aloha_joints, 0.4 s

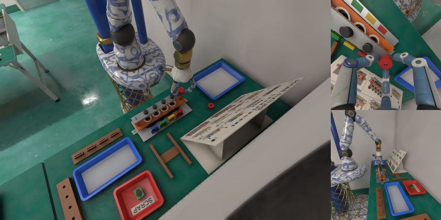R joints -10 13 6 128 -2 40 -84, 391 93 119, -1 0 -100, -21 98 0, 40, tips 0 -28 146, 25 14 146, -24 14 146. Torso joints 519. Base. Camera 746 -204 678, -46 26 -85, 57 82 -5
[-0.181, 0.233, 0.102, 2.226, -0.039, 0.690, -1.470, 0.28, 0.000, -0.028, 0.146, 0.025, 0.014, 0.146, -0.024, 0.014, 0.146, 0.519, 0.000, 0.000, 0.000]

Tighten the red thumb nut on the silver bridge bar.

[-0.023, 0.242, 0.271, 2.224, -0.097, 0.696, -2.345, 0.28, 0.000, -0.028, 0.146, 0.025, 0.014, 0.146, -0.024, 0.014, 0.147, 0.519, 0.000, 0.000, 0.000]
